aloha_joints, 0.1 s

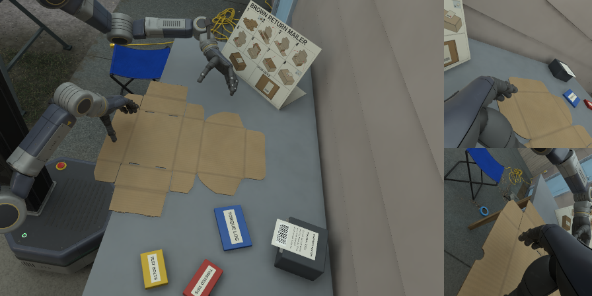R joints 52 35 -94 128 41 -75 -29, 332 -4 871, 33 1 -94, 4 100 3, 96, tips 15 -12 123, 21 106 124, 4 106 125, -13 107 122, -28 105 102. L joints 47 48 -45 58 98 -70 3, 604 212 917, -10 -92 -38, -99 8 7, 96, tips 15 12 123, 21 -106 124, 4 -106 125, -12 -107 122, -28 -104 102. Torso joints 539. Base. Camera 612 -671 1663, 4 63 -77, 98 11 15
[0.821, 0.840, -0.790, 1.011, 1.715, -1.224, 0.054, 1.00, 0.015, 0.012, 0.123, 0.021, -0.106, 0.124, 0.004, -0.106, 0.125, -0.012, -0.107, 0.122, -0.028, -0.104, 0.102, 0.913, 0.613, -1.641, 2.229, 0.708, -1.312, -0.513, 1.00, 0.015, -0.012, 0.123, 0.021, 0.106, 0.124, 0.004, 0.106, 0.125, -0.013, 0.107, 0.122, -0.028, 0.105, 0.102, 0.539, 0.000, 0.000, 0.000]

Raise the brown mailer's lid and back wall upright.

[0.760, 0.838, -0.716, 0.890, 1.817, -1.227, -0.023, 1.00, 0.015, 0.012, 0.123, 0.021, -0.107, 0.124, 0.004, -0.106, 0.125, -0.012, -0.106, 0.122, -0.028, -0.104, 0.102, 0.978, 0.594, -1.735, 2.205, 0.692, -1.246, -0.569, 1.00, 0.015, -0.012, 0.123, 0.022, 0.107, 0.124, 0.004, 0.107, 0.125, -0.012, 0.107, 0.122, -0.028, 0.104, 0.103, 0.539, 0.000, 0.000, 0.000]
